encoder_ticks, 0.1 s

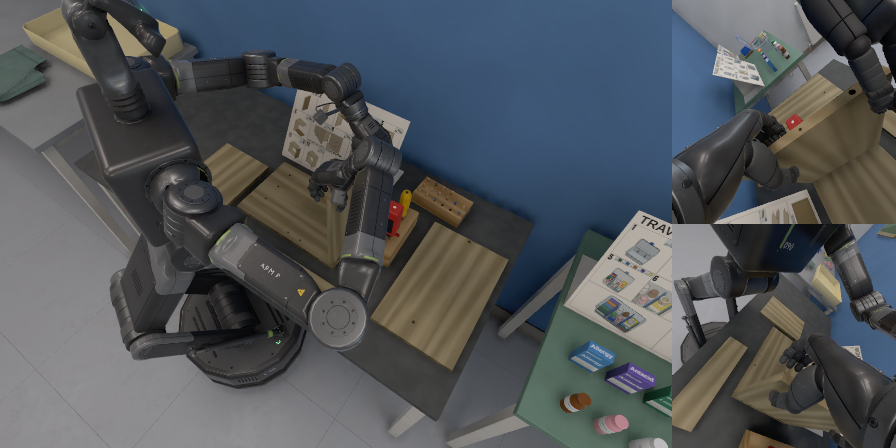R joints 72 68 -59 119 123 -87 -61, 301 -226 332, 0 0 -100, -40 91 0, 45, tips 15 17 124, 21 77 125, 4 77 125, -12 78 122, -27 79 109. L joints 78 3 -68 82 71 -71 5, 455 -160 309, -2 -1 -100, -35 94 0, 46, tips 15 -16 124, 21 -77 125, 5 -77 126, -13 -77 121, -28 -79 109. Torso joints 324. Base. Camera 30 -711 1050, 29 48 -83, 86 -51 0
2868,2825,1378,3405,3450,1053,1354,45,15,17,124,21,77,125,4,77,125,-12,78,122,-27,79,109,2932,2077,1270,2980,2854,1239,2103,46,15,-16,124,21,-77,125,5,-77,126,-13,-77,121,-28,-79,109,324,0,0,2048

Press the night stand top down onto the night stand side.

2841,2805,1362,3387,3414,1072,1333,45,15,16,124,21,77,125,4,76,125,-12,78,122,-28,80,110,2925,2086,1261,2965,2836,1255,2106,45,15,-16,125,21,-78,125,5,-77,126,-13,-77,121,-28,-79,109,324,0,0,2048
